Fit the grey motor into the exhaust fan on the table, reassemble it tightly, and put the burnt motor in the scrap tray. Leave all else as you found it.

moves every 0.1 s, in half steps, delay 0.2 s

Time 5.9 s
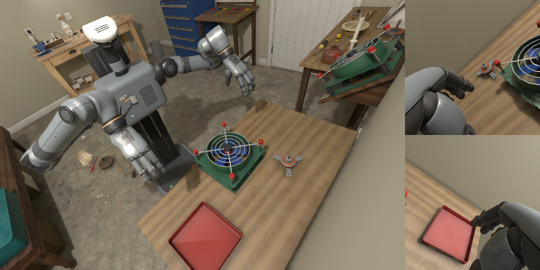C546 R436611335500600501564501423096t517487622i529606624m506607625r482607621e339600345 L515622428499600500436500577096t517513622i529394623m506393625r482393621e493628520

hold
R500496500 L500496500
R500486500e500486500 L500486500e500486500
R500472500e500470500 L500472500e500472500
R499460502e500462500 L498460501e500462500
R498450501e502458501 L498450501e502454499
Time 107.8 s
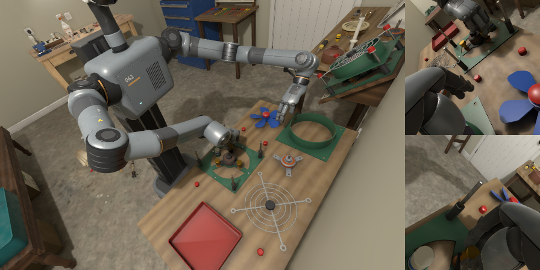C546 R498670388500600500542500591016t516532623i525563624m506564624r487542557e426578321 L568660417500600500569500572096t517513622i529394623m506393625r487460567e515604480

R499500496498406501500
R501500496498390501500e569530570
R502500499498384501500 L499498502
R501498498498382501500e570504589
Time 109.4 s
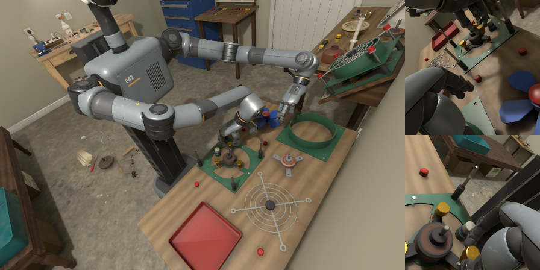C546 R499666387500600500401500512016t516531623i525563624m506564624r486543556e450587352 L568660417500600500569500572096t517513622i529394623m506393625r487460567e515604480

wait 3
R493484494500506500500
R486468485500514500500t504524491m500486494e487476465
R470456468500528500500e469466435
R455452454500542500500e451466413 L498500499
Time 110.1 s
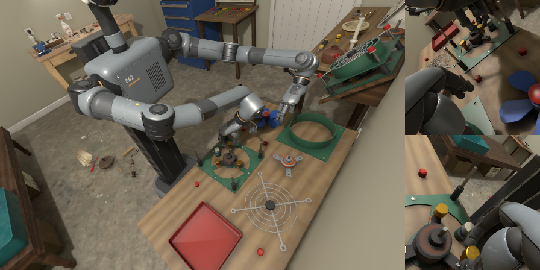C546 R498664387500600500401500514016t516531623i525563624m506564624r486543556e450587351 L568660417500600500569500572096t517513622i529394623m506393625r487460567e515604480

R444460442502558501500e429474400 L499500498
R437474438502570501500e411478399
R430480432502576501500e391474401
R427482429502576501500e378474412 Le501496504
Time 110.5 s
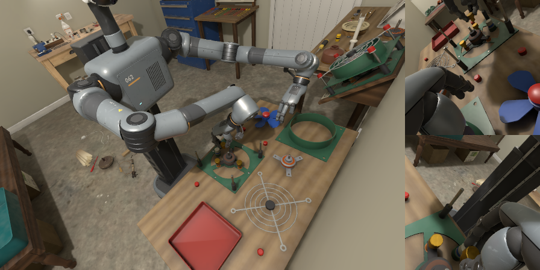C546 R488654376500600499413501549016t517531623i525563624m506564624r486543556e434578328 L568660417500600500569500572096t517513622i529394623m506393625r487460567e515604480

R434488435502568501500e382476432 L499498502
R442494443502558501500
R447508447501556502500
R449522446499558502500
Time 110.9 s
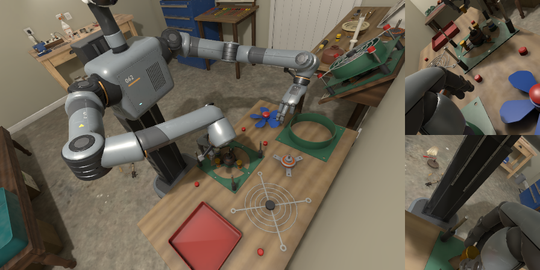C546 R473651361501600500451500587016t517531623i525563624m506564624r486543556e408573312 L568660417500600500569500572096t517513622i529394623m506393625r487460567e515604480

R441532439500564500500
R431534430500572500500e381480492
R427534429500574500500e380470504
R429534429500574500500e392470514
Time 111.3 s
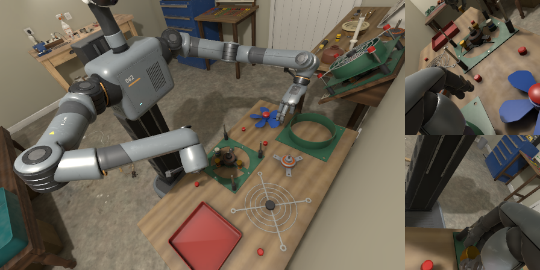C546 R461657349500600500497500600016t517531623i525563624m506564624r486543556e383570309 L569660417500600500569500572096t517513622i529394623m506393625r487460567e515603480

R429536429500574500500
R433534430501574498500
R441530439501568498500
R452528451500558500500
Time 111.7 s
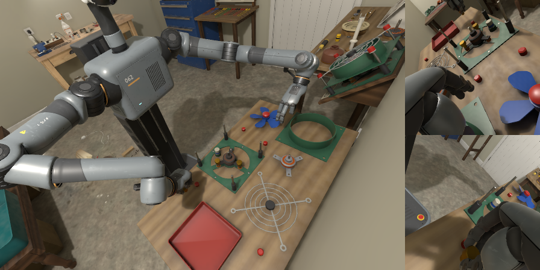C546 R446664335499600500546500589016t517531623i525563624m506564624r486543556e366565312 L568660417500600500569500572096t517513622i529394623m506393625r487460567e515604480

R466532465500538500500
R478534477500518500500
R489532488
R497526497t502518494i499490497m500490496
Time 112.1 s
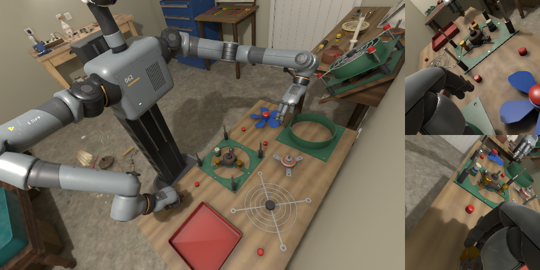C546 R435672323500600501580499560016t517531623i525563624m506564624r486543556e354563317 L568659417500600500569500572096t517513622i529394623m506393625r487460567e515604480

R498514499498500499500t500506498i500497499m500497499
Rt500499500i500501500m500501500
Rt500499500i500501500
Rt500499500i500502500m500502500
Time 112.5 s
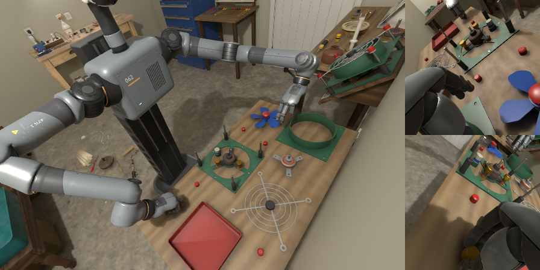C546 R434676322500600500581500559017t517530623i525564624m506564624r486543556e355564316 L568660417500600500569500572096t517513622i529394623m506393625r487460567e515604480

Rt500499500i500502500m500502500
Rt500495500i501506500m500506500r500499502
R502500501t500494500r500499505
Rt500496500i500503500m500503500r500499505
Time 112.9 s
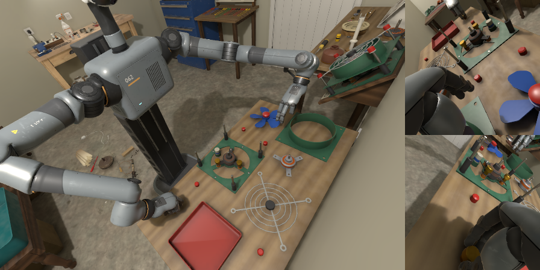C546 R434676322500600500581500559022t517528623i525566625m506567624r486542556e355564316 L568660417500600500569500572096t517513622i529394623m506393625r487460567e515604480

R500500500r500499506
Rr500499505
Rr500499504
R500486500
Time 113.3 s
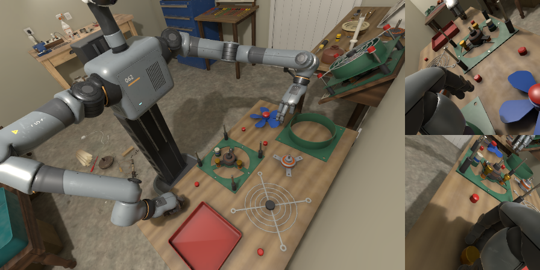C546 R434676322500600500581500559031t517523623i526570625m506571624r487541562e355564316 L568660417500600500569500572096t517513622i529394623m506393625r487460567e515604480

R500464500r500500502
R508448507500504500500t500503500i500499500m500499500r500500501
R521442514500512500500t501508499i500496499m500496499r500500498
R528454519500520500500t500503500i500499500m500498500r500500499
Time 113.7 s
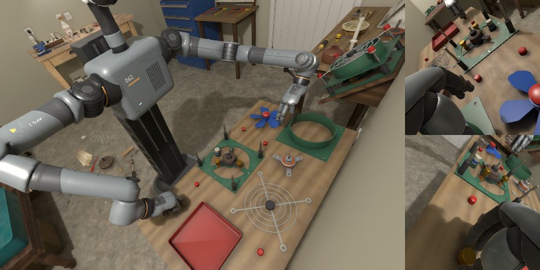C546 R434671322500600500581500559031t517523623i526570625m506571624r487540567e353561318 L568660417500600500569500572096t517513622i529394623m506393625r487460567e515604480

R532474518500528500500t500498500i500501500m500501500r500500501
R532486518500532500500
R532486520500534500500r500500501
R531486522502534501500
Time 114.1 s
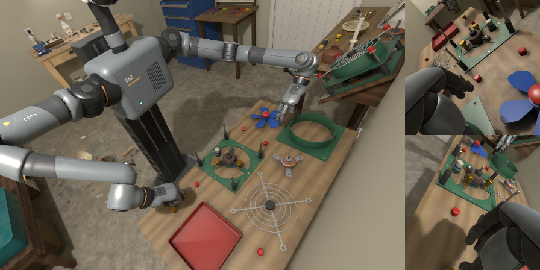C546 R440663325500600500588500547025t517527623i526569624m506569624r487540566e351559319 L568660417500600500569500572096t517513622i529394623m506393625r487460567e515604480

R534484525502534499500
R536484525501534498500
R539484524499532498500
R539484522499534498500
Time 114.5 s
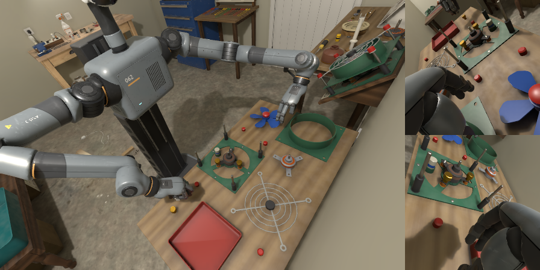C546 R447660330499600501597501522030t517524623i526570624m506570624r487540567e351561319 L568660417500600500569500572096t517513622i529394623m506393625r487460567e515604480

R553480532500548500500
R574470545500566500500e564560467
R589464551501576498500e602576463
R593462552499578498500e632582470
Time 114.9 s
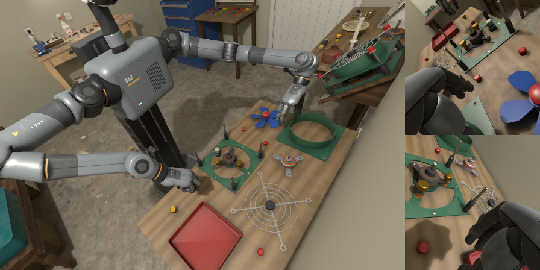C546 R459655337499600500599501486030t517524623i526570624m506570624r487540567e359571313 L568659417500600500569500572096t517513622i529394623m506393625r487460567e515604480

R591462554498580499500
R589464553500578500500
R579474550500568500500
R566486544498558499500e636538542
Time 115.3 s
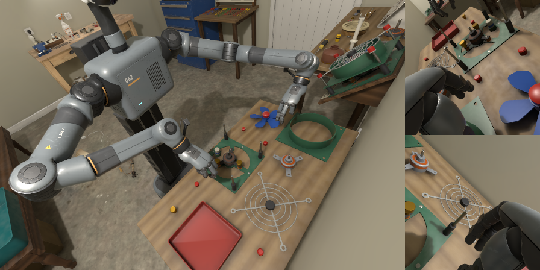C546 R479647348500600501574500433030t517524623i526570624m506570624r487540567e392589311 L568660417500600500569500572096t517513622i529394623m506393625r487460567e515604480

R561506541498556499500e620536554
R563526539500560500500e618524566
R563546539500558500500e611498568
R560558538500550500500e600484571
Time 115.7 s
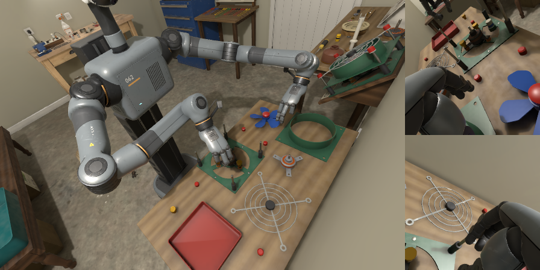C546 R492645357501600500541500409030t517524623i526570624m506570624r487540567e414596318 L568660417500600500569500572096t517513622i529394623m506393625r487460567e515604480

R546554528500538500500e570486558
R527542514501524498500e539496538
R511526505501512498500e517502520
R500510500 L497498497
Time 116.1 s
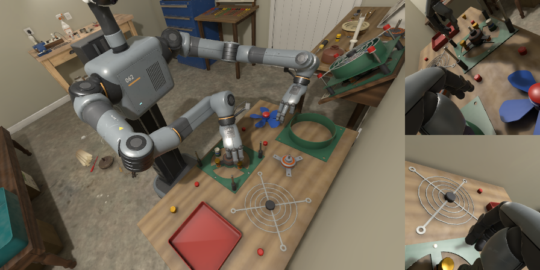C546 R505657365500600500503500400030t517524623i526570624m506570624r487540567e435594333 L569660417500600500569500572096t517513622i529394623m506393625r487460567e515604480

hold
L500500500
R501500502 L501500502
Re498508501
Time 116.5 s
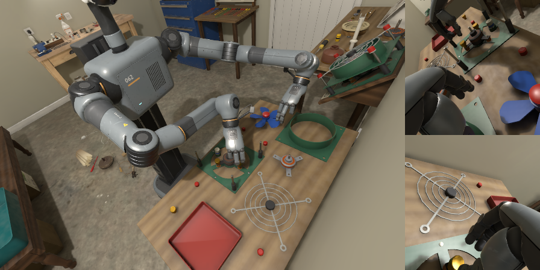C546 R506660365500600500498500400030t517524623i526570624m506570624r487540567e437595335 L568660417500600500569500572096t517513622i529394623m506393625r487460567e515604480

R500500500e489532503
Re483550508
Re482558513
Re480560519
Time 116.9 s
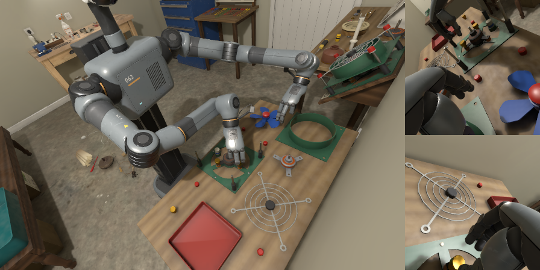C546 R507660365500600500498500400030t517524623i526570624m506570624r487540567e435601336 L568660417500600500569500572096t517513622i529394623m506393625r487460567e515604480

Re485542516
hold
hold
hold
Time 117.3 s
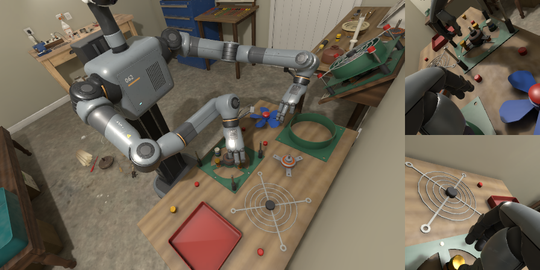C546 R507660365500600500498500400030t517524623i526570624m506570624r487540567e432610339 L568660417500600500569500572096t517513622i529394623m506393625r487460567e515603480

hold
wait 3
R500516500500498500500
R500532500
R499538502
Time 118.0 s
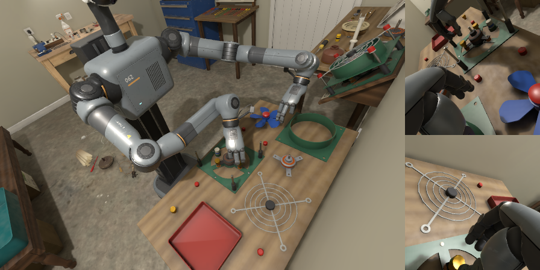C546 R507660365500600500498500400030t517524623i526570624m506570624r487540567e432610339 L568660417500600500569500572096t517513622i529394623m506393625r487460567e515603480

R502534501
R500528500
R500520500t500502500i500498500m500498500
R500512500t500507500i499493500m500492500
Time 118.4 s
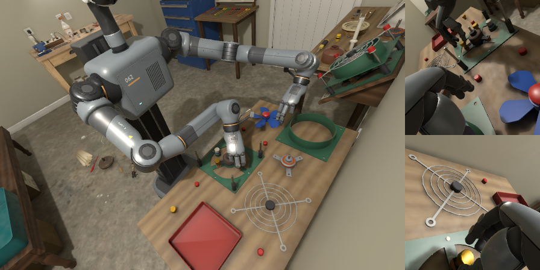C546 R507668366500600500499500400030t517524623i526570624m506570624r487540567e432612341 L568660417500600500569500572096t517513622i529394623m506393625r487460567e515603480

Rt500506500i499494500m500494500
R500502500t501510498i500496499m500496498r500500499
R499502502500496500500t502522493i499492497m500491496r500500497
R499502502499476502500t504533485i499486494m500485492
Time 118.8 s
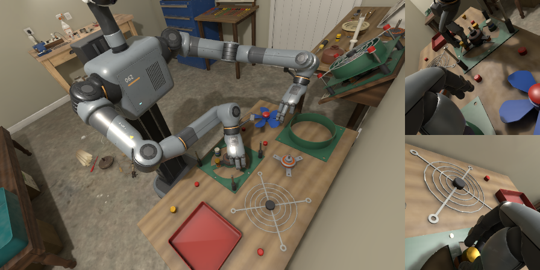C546 R507671365500600500499500400020t517529623i525564624m506566625r487540567e431613341 L568660417500600500569500572096t517513622i529394623m506393625r487460567e515603480

R498500499499452502500t503525490i499489496m500487495r500500497
R498500499500426500500t502525490i499487496m500485494r500500497e467466440 L498500499
R498500499500404500500t503527489i499486496m500484494r500500497
R498500499500394500500t503531486i499485495m500482493r500500497e447446426
